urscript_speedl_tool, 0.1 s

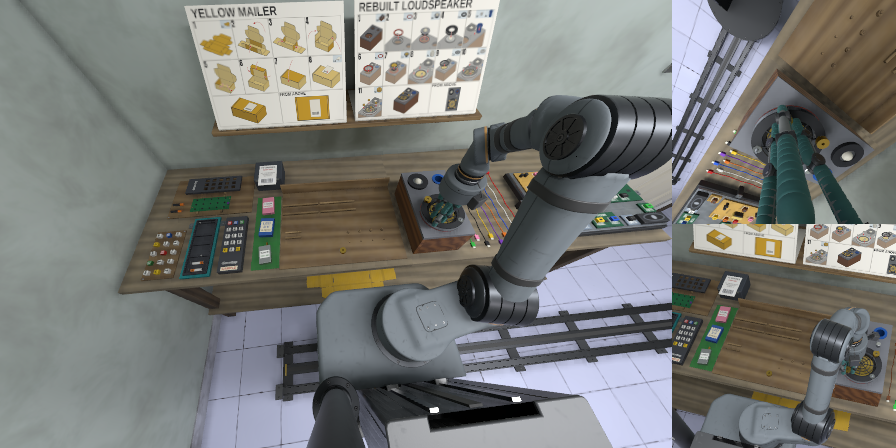R 336 622 404, 0 100 -1, -100 0 8, 22. Base. Camera 1614, 0 85 53, 100 0 0

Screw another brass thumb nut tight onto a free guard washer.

speedl(in_tool([0.000, 0.000, 0.000, 0.02, 0.01, -2.03]), a=5)
rq_move(186)
set_base([0.000, 0.000, 0.00])
